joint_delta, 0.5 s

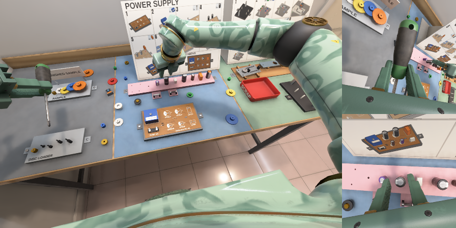R joints 97 25 -94 87 -133 83 27, 612 -89 72, 34 9 -94, 25 -97 0, 33. L joints -42 97 54 128 -104 50 47, 491 280 187, 55 -45 -70, 6 -82 57, 26. Torso joints 265. Base. Head -12 58. Camera 165 -15 463, 52 -11 -85, -21 -98 0

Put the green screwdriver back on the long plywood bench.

L522587491453476630665474 B500500500
